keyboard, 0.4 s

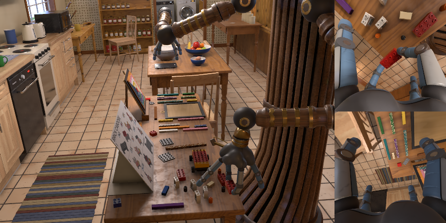R -18 523 2236, 0 100 0, -83 0 -56, 195, tips 0 -110 179, 109 0 179, 0 109 179, -109 0 179. L 217 758 1031, -14 99 -1, -10 0 100, 57, tips 0 38 178, 128 0 172, 0 -38 177, -121 0 175. Base. Camera 1598, -2 39 92, 100 4 0

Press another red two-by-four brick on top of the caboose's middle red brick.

L> a8 r25 w22 e12 x15
